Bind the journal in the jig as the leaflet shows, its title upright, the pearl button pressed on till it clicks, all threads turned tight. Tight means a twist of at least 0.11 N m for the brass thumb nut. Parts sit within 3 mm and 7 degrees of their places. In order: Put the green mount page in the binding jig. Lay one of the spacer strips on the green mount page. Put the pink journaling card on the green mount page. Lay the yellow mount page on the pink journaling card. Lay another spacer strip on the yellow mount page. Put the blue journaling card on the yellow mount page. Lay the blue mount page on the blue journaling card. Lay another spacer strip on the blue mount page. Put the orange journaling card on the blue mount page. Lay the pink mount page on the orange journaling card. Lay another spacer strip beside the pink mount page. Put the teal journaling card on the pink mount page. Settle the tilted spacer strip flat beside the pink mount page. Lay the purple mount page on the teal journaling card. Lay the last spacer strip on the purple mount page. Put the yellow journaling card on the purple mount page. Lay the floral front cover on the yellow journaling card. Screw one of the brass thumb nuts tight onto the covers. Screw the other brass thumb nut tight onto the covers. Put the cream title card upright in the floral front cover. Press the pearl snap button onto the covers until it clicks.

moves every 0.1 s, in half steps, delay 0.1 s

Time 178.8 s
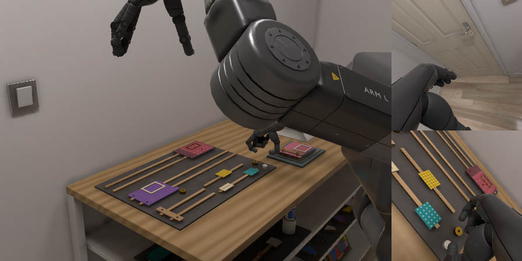C521 R556648575499600498407500538025t517519607i517574608m506544574r490540566l479539559e648609535 L482531424500600500600500492096t515512623i521394624m504394625r487393622l472396602e519528358

R467522471503538500500
R468522472503538500500
R474516478501530498500
R482508484501520498500
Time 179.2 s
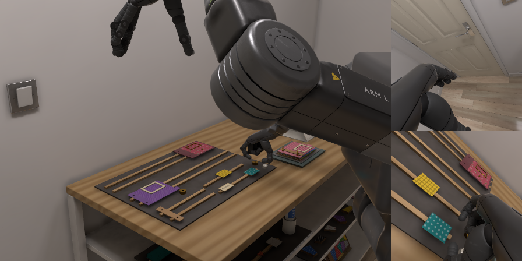C521 R550653570500600500420500560025t517519607i517574608m506544574r490540566l479539559e642619529 L482531424500600500600500492096t515512623i521394624m504394625r487393622l472396602e519528358

R491504492
hold
R500498500500500500500
hold
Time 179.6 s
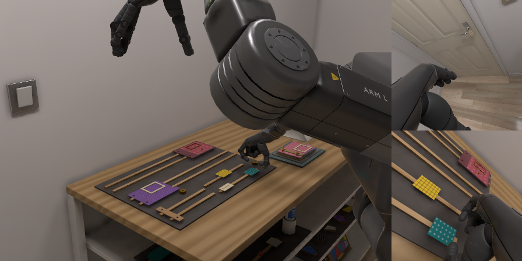C521 R549654569500600500423500563025t517519607i517574608m506544574r490540566l479539559e640620528 L482531424500600500600500492096t515512623i521394624m504394625r487393622l472396602e519528359

hold
hold
R495506493
R492514488
R491522486500502500500
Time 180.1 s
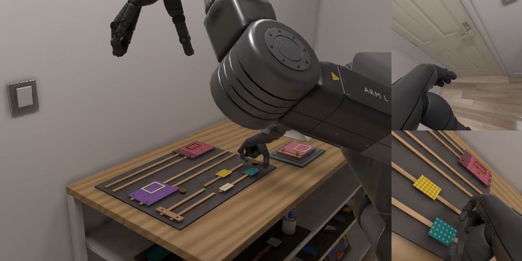C521 R548655569500600500422500563025t517519607i517574608m506544574r490540566l479539559e639621528 L482531424500600500600500492096t515512623i521394624m504394625r487393622l472396602e519528359

R494526489
R495524493
R498520496
R500510497
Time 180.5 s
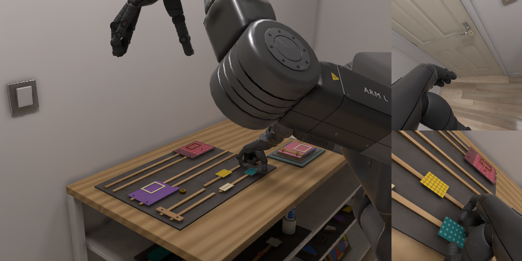C521 R547661567500600500423500564025t517519607i517574608m506544574r490540566l479539559e639623525 L482531424500600500600500492096t515512623i521394624m504394625r487393622l472396602e519528359

hold
hold
R498498499t500502500i500497500
Rt501508500i501492500
Rt500511500i501488500
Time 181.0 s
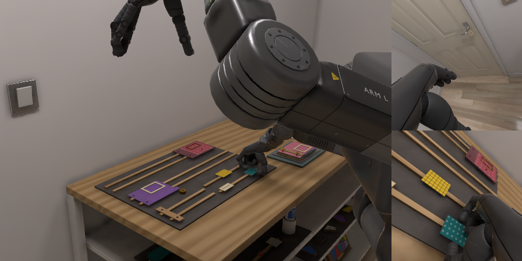C521 R547661567500600500423500564021t517522607i517571608m506544574r490540566l479539559e639623525 L482531424500600500600500492096t515512623i521394624m504394625r487393622l472396602e519528359

Rt500509500i500495500
Rt499499499i500499499
Rt500501497i501496497m500500497r500500498l500500498
Rt500501498r500500497
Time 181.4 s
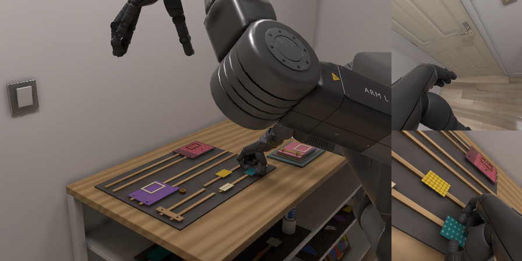C521 R547661567500600500423500564019t516523607i517569608m506544573r490540565l479539559e639623525 L482531424500600500600500492096t515512623i521394624m504394625r487393622l472396602e519528359

R500496497t501504499m500500497r500500497l501500497
R500492497m500500497r500500497
R498484499m500500497r500500497l501501498
R500476500m500500497r500500497l500500498
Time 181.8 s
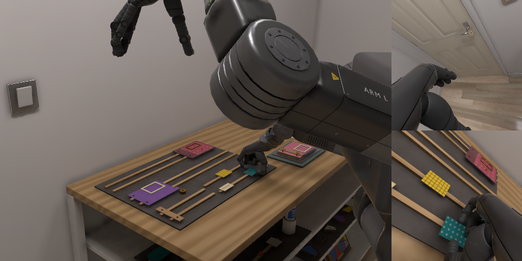C521 R547660567500600500423500564018t517523607i517569607m506544569r490540562l479539556e639623525 L482531424500600500600500492096t515512623i521394624m504394625r487393622l472396602e519528359

R498466499
R500464497m500500497r500501498l500501498
R500474497
hold
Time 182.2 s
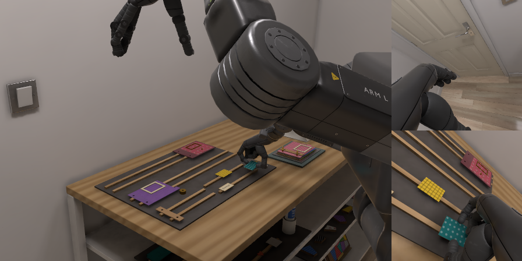C521 R547654567500600500423500564018t517523607i517569607m506544565r490540559l479541553e639621527 L482531424500600500600500492096t515512623i521394624m504394625r487393622l472396602e519528359

Rm500501499r500501499l500501499
hold
R500498500
R511490509r499501499
R527480521499500502500
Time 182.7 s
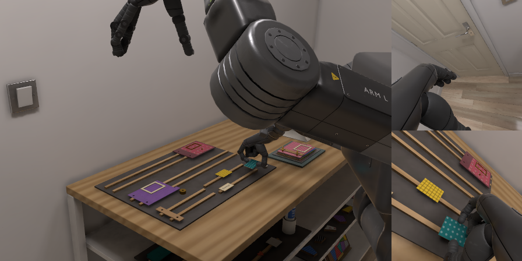C521 R548653568500600500423500564019t517523607i517569607m506545564r490541558l478541552e639621528 L482531424500600500600500492096t515512623i521394624m504394625r487393622l472396602e519528359

R549466538496500502500
R569458555495500503500
R582464567495500503500
R588478572495500503500
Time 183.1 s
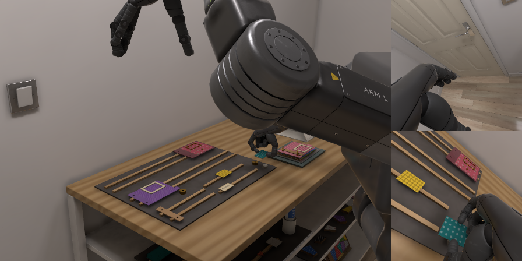C521 R561646579498600496423501564019t517523607i517569607m506545564r490542557l478541552e648614529 L482531424500600500600500492096t515512623i521394624m504394625r487393622l472396602e519528359

R590490573493502502500
R588496572493502502500
R588498572
R590502573496500502500
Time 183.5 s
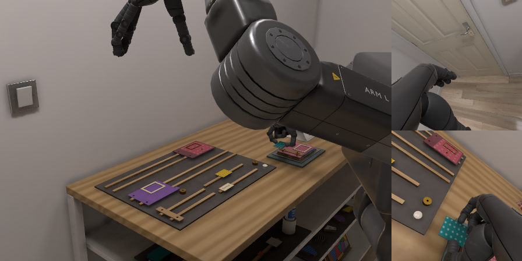C521 R582645597496600492423502564019t517523607i517569607m506545564r490542557l478541552e655607529 L482531424500600500600500492096t515512623i521394624m504394625r487393622l472396602e519528358

R588512572493502502500
R585520569493502502500
R571526559
R551528542499500502500
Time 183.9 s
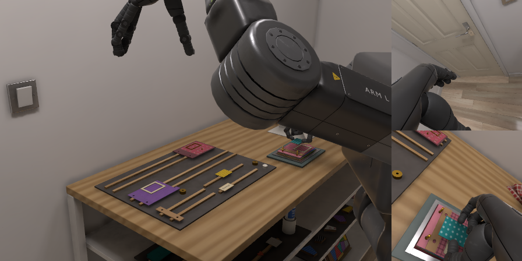C521 R598649609494599487424504565019t517523607i517569607m506545564r490542557l478541552e655604533 L482531424500600500600500492096t515512623i521394624m504394625r487393622l472396602e519528358

R527532521
R509532505
R500520500
hold
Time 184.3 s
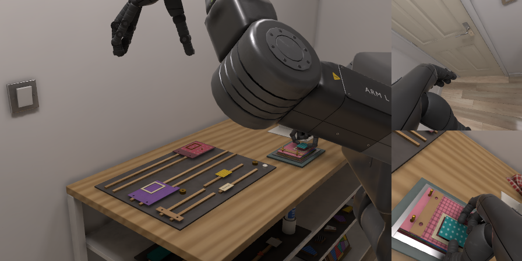C521 R601656612494599487424504565019t517523607i517569607m506545564r490542557l478541552e653605533 L482531424500600500600500492096t515512623i521394624m504394625r487393622l472396602e519528358

hold
hold
R496502499498500499500
R494504498
R496502499
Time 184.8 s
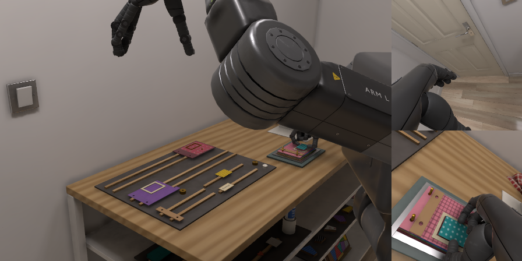C521 R601656612494599486424504565019t517523607i517569607m506545564r490542557l478541552e653605534 L482531424500600500600500492096t515512623i521394624m504394625r487393622l472396602e519528358

hold
hold
R497498497
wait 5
R497498500499498502500
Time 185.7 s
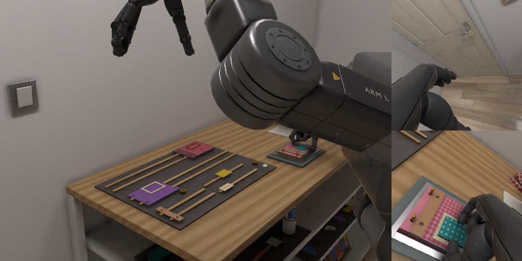C521 R601657612494599486424504565019t517523607i517569607m506545564r490542557l478541552e653605534 L482531424500600500600500492096t515512623i521394624m504394625r487393622l472396602e519528358

hold
hold
hold
R500496497
hold
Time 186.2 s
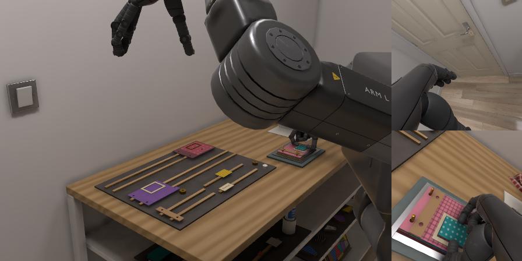C521 R601657613494599486423504564019t517523607i517569607m506545564r490542557l478541552e653605534 L482531424500600500600500492096t515512623i521394624m504394625r487393622l472396602e519528358

R500498497502502501500
hold
hold
hold
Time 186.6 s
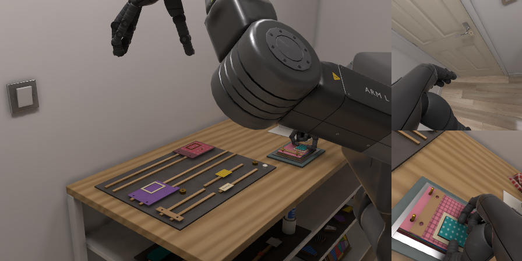C521 R601657612493599486424503565019t517523607i517569607m506545564r490542557l478541552e653606534 L482531424500600500600500492096t515512623i521394624m504394625r487393622l472396602e519528358

Rt500502499i500498500
Rt499500500i500499500
Rt500499500i500501500
Rt500498500i500502500
Rt500497500i500503500
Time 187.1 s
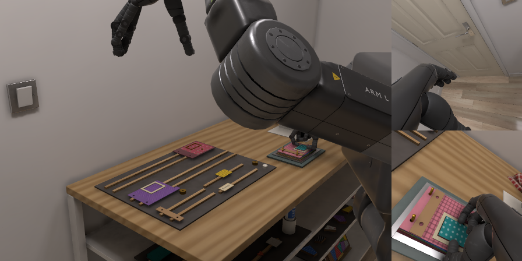C521 R601657612493599486424503565020t517523607i517569608m506545564r490542557l478541552e653606534 L482531424500600500600500492096t515512623i521394624m504394625r487393622l472396602e519528358

Rt499495500i499505500m500499502r500500502l500500502
Rt499497500m500499505l500498503
Rm500500506r501497504l500499502
Ri500501500m500500506r501497504l501498503
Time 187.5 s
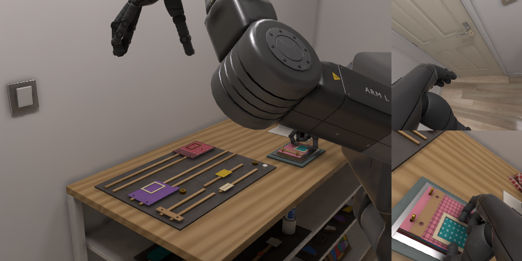C521 R601657612493599486424503565026t516518607i516574608m506544568r490542559l478540555e653606534 L482531424500600500600500492096t515512623i521394624m504394625r487393622l472396602e519528358

Ri500501500m500500505l501499503
R498492499r500500502l501499503
R497484497r500500502
R497472497l500500502
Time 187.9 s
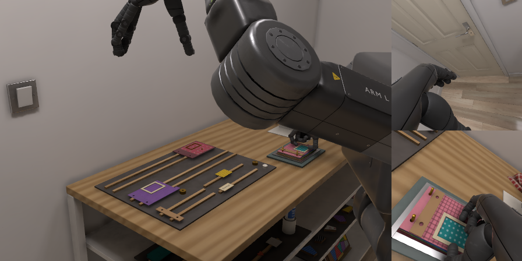C521 R601656612493599486424503565027t516518607i516575608m506544574r491539563l479539558e653605534 L482531424500600500600500492096t515512623i521394624m504394625r487393622l472396602e519528358

R498458499r500501501
R498456499r499501501
R497464497
R498478499r500501501
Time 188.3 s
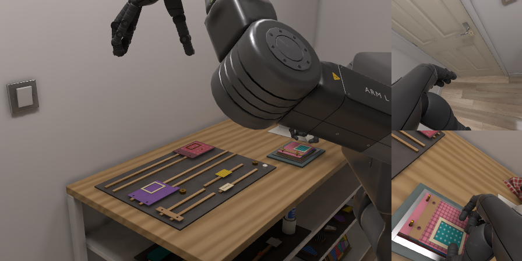C521 R601649612493599487424503565027t516518607i516575608m506544574r490540565l479539560e655603534 L482531424500600500600500492096t515512623i521394624m504394625r487393622l472396602e519528358

hold
hold
hold
R497498497501494498500t501505500i501495500
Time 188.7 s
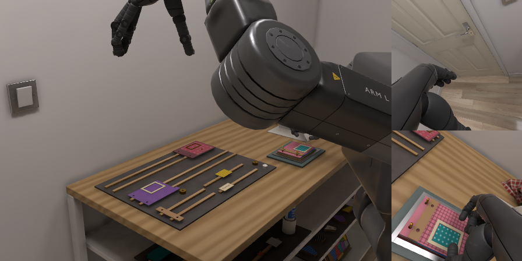C521 R601647612493599486424503565027t516518607i516575608m506544574r490540566l479539560e655602534 L482531424500600500600500492096t515512623i521394624m504394625r487393622l472396602e519528358

R494498495501488498500
R491498495503478500500t501504499i501495500
R488498492503470500500i500496500
R487498491503466500500
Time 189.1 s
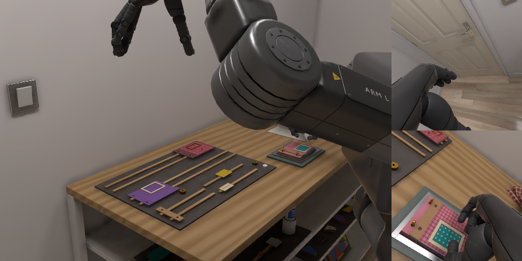C521 R600647612495599487415503553018t517523606i517569608m506544574r490540566l479539560e654602536 L482531424500600500600500492096t515512623i521394624m504394625r487393622l472396602e519528358

R485496492503464500500t500502500
R487496491503462500500t499499500i500499499
R487496491504462501500t500502500i501496499m500500498r500500498l500500498
R487498491504462501500t500501500i500499500m500500501r499500500l501500500
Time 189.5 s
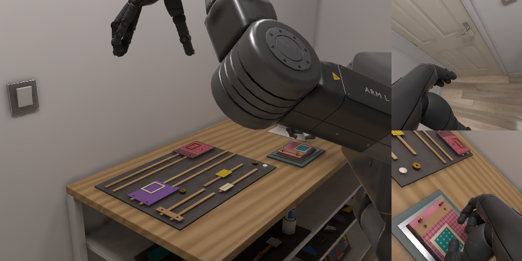C521 R597647610498599489403501525015t517525606i518566607m506544573r490540565l479539559e651600541 L482531424500600500600500492096t515512623i521394624m504394625r487393622l472396602e519528358

R485498492503462500500t500502500i500498500m500499500
R487498491504462498500t500501500i499502500m500500501r500500501l500500501
R488498492503464500500i500502500
R488498492503464500500
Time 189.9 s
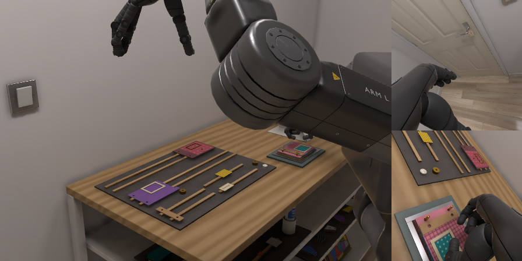C521 R595647609501600491400501501014t517526606i517567607m506543574r490540566l479539560e648599545 L482531424500600500600500492096t515512623i521394624m504394625r487393622l472396602e519528358

R488498492504464501500
R488500492504462501500
R489500491503462500500
R487500491503462500500
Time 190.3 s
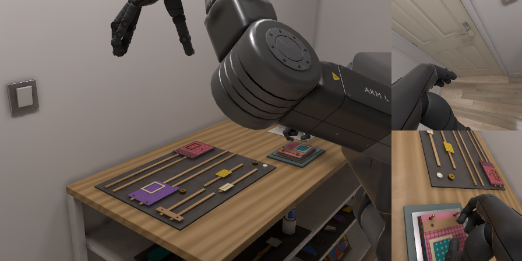C521 R593647608502600495403501474015t517526606i517568607m506544574r490540566l479539560e644597550 L482531424500600500600500492096t515512623i521394624m504394625r487393622l472396602e519528358

R487502491504462501500
R485502490503462503500
R485504490503462503500e477484523
R487504491502462501500
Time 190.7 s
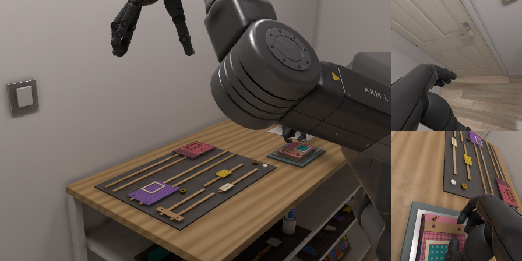C521 R590649606502600498414500448015t517526606i517568607m506544574r490540566l479539560e639595554 L482531424500600500600500492096t515512623i521394624m504394625r487393622l472396602e519528358

R488504492502464501500
R488506489503464503500
R489504491503466503500
R492502493502474501500
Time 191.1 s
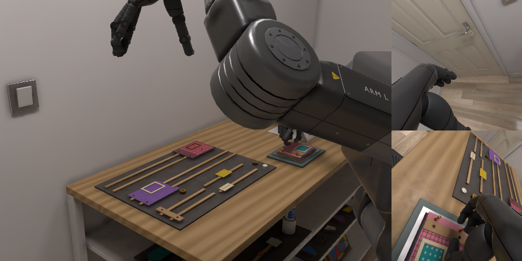C521 R588650605500600500431500428015t517526606i517568607m506544574r490540566l479539560e635593557 L482531424500600500600500492096t515512623i521394624m504394625r487393622l472396602e519528358

R494500495502484501500
R495500496500492500500
hold
hold
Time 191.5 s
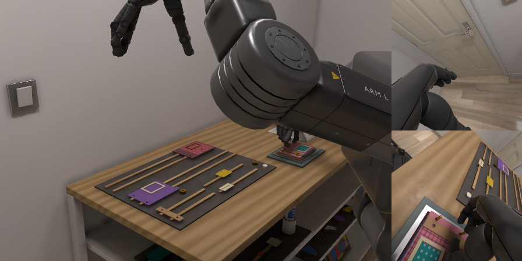C521 R587651604500600500437500423015t517526606i517568607m506544574r490540566l479539560e633592558 L482531424500600500600500492096t515512623i521394624m504394625r487393622l472396602e519528358

hold
hold
hold
R501496498
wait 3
R501506496
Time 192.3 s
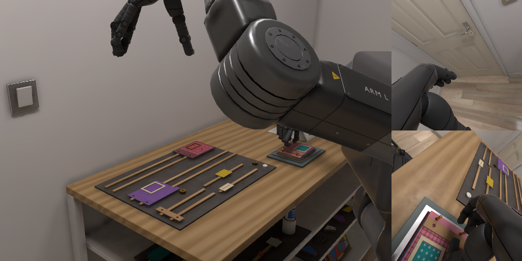C521 R588650604500600500436500423015t517526606i517568607m506544574r490540566l479539560e633592558 L482531424500600500600500492096t515512623i521394624m504394625r487393622l472396602e519528358

R502516494
R502522494
R501522496
R501520496
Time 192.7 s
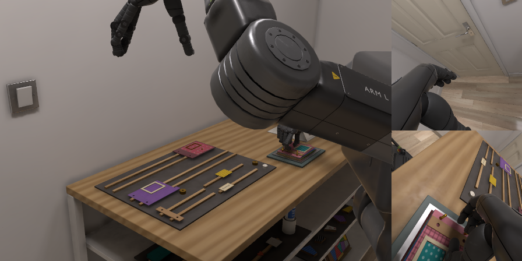C521 R588656604500600500436500423015t517526606i517568607m506544574r490540566l479539560e633594558 L482531424500600500600500492096t515512623i521394624m504394625r487393622l472396602e519528358

R500518497
hold
hold
hold
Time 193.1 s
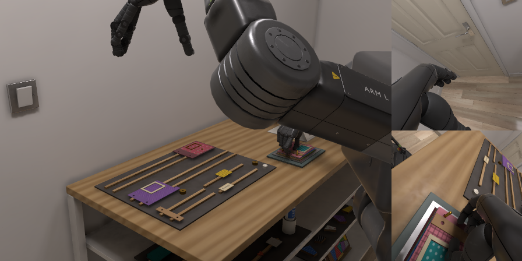C521 R588657604500600500436500423014t517527606i517567607m506544574r490540566l479539560e632595558 L482531424500600500600500492096t515512623i521394624m504394625r487393622l472396602e519528358

Rt500502500i500498500
Rt501508500i501492500
Rt500506500i500498500
Rt500502499i500498499m500500498r500500499l500500499
Rt500501499i500498499m500500497r500500497l501500497
Rm500500497
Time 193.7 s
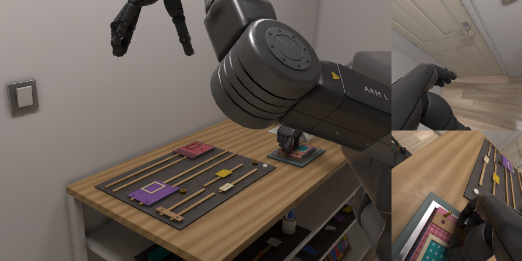C521 R588658604500600500436500423007t517532605i518563607m506544572r490540565l479539558e632595558 L482531424500600500600500492096t515512623i521394624m504394625r487393622l472396602e519528358

Rt500502499m500500497r500500497l501501497
Rt500502501i500497501m500500503r500500503l500500502
Rt500503501i500497501l500500503
Rt500503501i500501501
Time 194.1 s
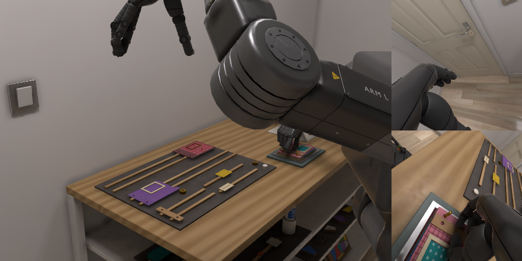C521 R588657604500600500436500423003t517534606i518560607m507543572r490540564l479539558e632595558 L482531424500600500600500492096t515512623i521394624m504394625r487393622l472396602e519528358

Rt500499500i500499500
Rt501501499i501497499m500500498r500500498l500500499
Ri501496498m500500497r500500497l500500497
R500496497t500502499i500496498m500500497
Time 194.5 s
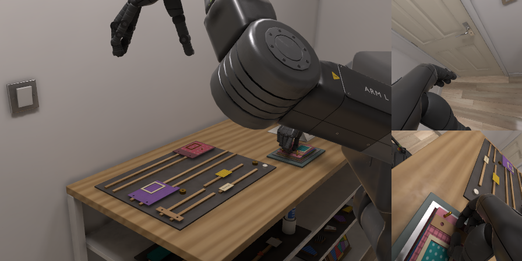C521 R588657604500600500436500423001t518535605i519559607m507544573r490540565l479539559e632595558 L482531424500600500600500492096t515512623i521394624m504394625r487393622l472396602e519528358

R500492497t500502500i500497499m500500497r500500497l501501497
R500484497t500502500m500500497r500500497
R498476499m500500497r500500497l501501498
R498474499t500498501i500501501m500500505r500500504l500499504
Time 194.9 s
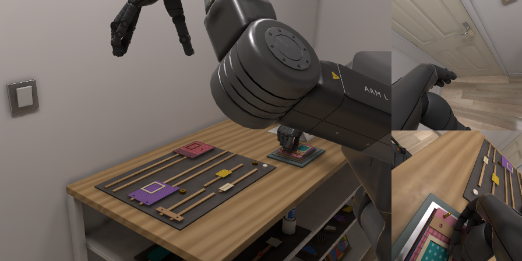C521 R588656604500600500436500423000t518538605i519556606m507544569r490540561l479540555e633594558 L482531424500600500600500492096t515512623i521394624m504394625r487393622l472396602e519528358

Rt500501500i500499500m500500505r500500504l500499504
Rt499499501i499502501m500500502r500499503l500500502
Rm499500502r500500502l500500502
R498498499503500503500t500495501i499506501l500500501
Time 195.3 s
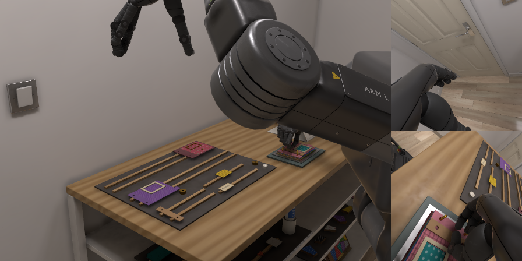C521 R588653604500600500436500423000t518537606i519556607m507543572r491540565l479539558e633594558 L482531424500600500600500492096t515512623i521394624m504394625r487393622l472396602e519528358

R496496502509500511500t500490501i499510501m500500502
R495496506515502519500t500490501i499510500
R494498510521502524500t499493501
R494498510524502527500t500497500
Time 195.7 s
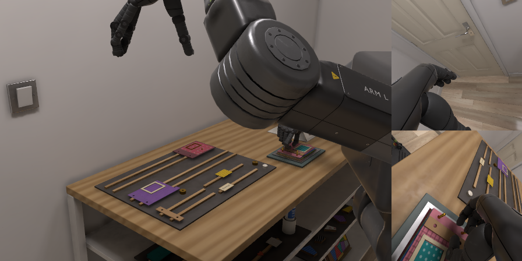C521 R587653605491599508436500423013t517527607i518567608m506543574r490540566l479539559e637597554 L482531424500600500600500492096t515512623i521394624m504394625r487393622l472396602e519528358

R492498509523502525500
R493500508518502521500
R495508503
R498514499
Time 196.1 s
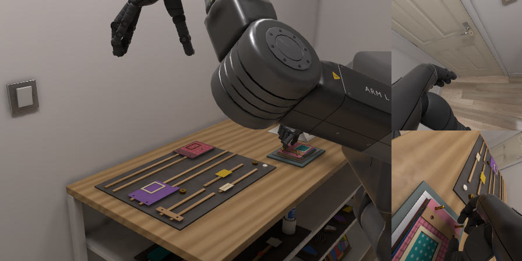C521 R585653608475594522435500424015t517526607i517568607m506543574r490540566l479539559e640601549 L482531424500600500600500492096t515512623i521394624m504394625r487393622l472396602e519528358

R498516499
R497514497
R497508497
hold
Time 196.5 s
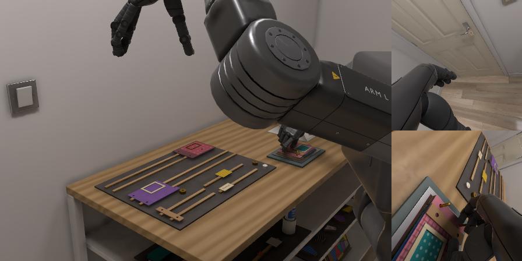C521 R585657608474594522435500424015t517526607i517568607m506543574r490540566l479539559e639602548 L482531424500600500600500492096t515512623i521394624m504394625r487393622l472396602e519528358

hold
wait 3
R498500499
Rt500501499i500499500
Rt500507499i500494500
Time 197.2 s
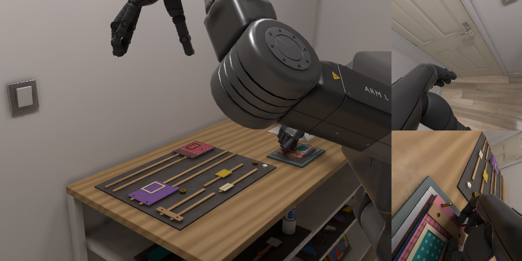C521 R585657608474594522435500424015t517526607i517568607m506543574r490540566l479539559e639602548 L482531424500600500600500492096t515512623i521394624m504394625r487393622l472396602e519528358

Rt500511500i501489501
Rt500501500i500499500m500500499r500500499
R501500498t500502499i500499499m500500497r500500497l500500497
hold
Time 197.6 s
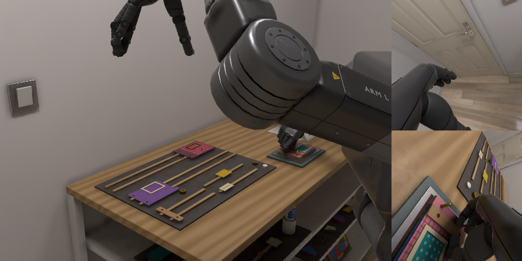C521 R585657608475594522435500424007t517531607i518563608m506543574r491540566l479539559e639602548 L482531424500600500600500492096t515512623i521394624m504394625r487393622l472396602e519528358

R498498499i500498499m500500497r500500497
Rt501503499i501497499m500500497r500500497l501501498
Rt500502500i500498500m500500497l501501498
R498500499t500501500m500500497r499501498l500501498
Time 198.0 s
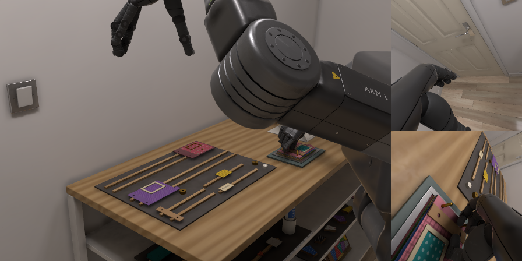C521 R585657608475594522435500424006t517532606i518563607m507543570r491540562l479540556e639602548 L482531424500600500600500492096t515512623i521394624m504394625r487393622l472396602e519528358

Rm500501498
hold
Rr500501500
Rt500502499
Rt500503499i500497500
Ri501497499r500501499
Rt501504498m500500499r500501498l500500499
R498498499m500500498
R498496499r500500498l500501499
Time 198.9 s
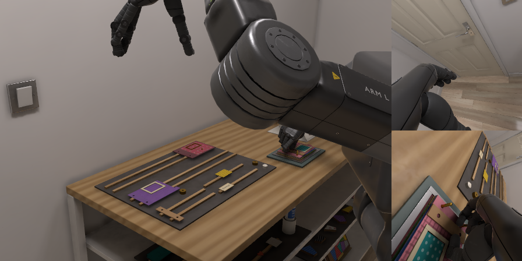C521 R585657608475594522435500424007t518532606i518563607m507544566r490542559l478541553e639602549 L482531424500600500600500492096t515512623i521394624m504394625r487393622l472396602e519528358

R498492499i500497499
R500486497t500502499i500498499l501500500
R500480497m500500501r500500501l501499501
R500480497m500500502r500500502
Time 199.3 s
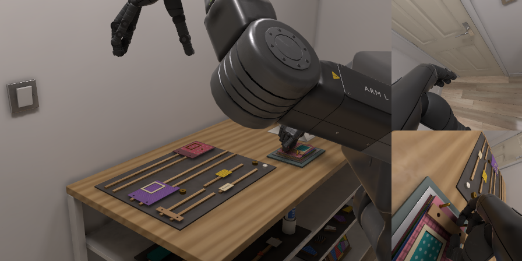C521 R585655608475594522435500424005t518533606i518562607m507544566r490542558l479541553e640602548 L482531424500600500600500492096t515512623i521394624m504394625r487393622l472396602e519528358

R497478497
R497476497i500499500l500500501
R498474499t500501501i500498501m500499507r500498507l500499506
Rt500503501i500497501
